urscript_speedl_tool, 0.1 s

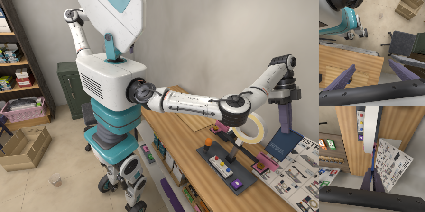R 532 364 418, 23 87 -44, 89 0 46, 8. L -229 248 1065, 0 100 0, -75 0 66, 128. Base. Camera 720, 3 56 83, 100 -6 0

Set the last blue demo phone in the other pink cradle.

speedl(in_tool([0.014, 0.000, 0.017, 0.00, 0.00, 0.00]), a=5) # right
rq_move(254) # right
speedl(in_tool([0.000, 0.000, 0.000, 0.00, 0.00, 0.00]), a=5) # left
rq_move(0) # left
set_base([0.000, 0.000, 0.00])
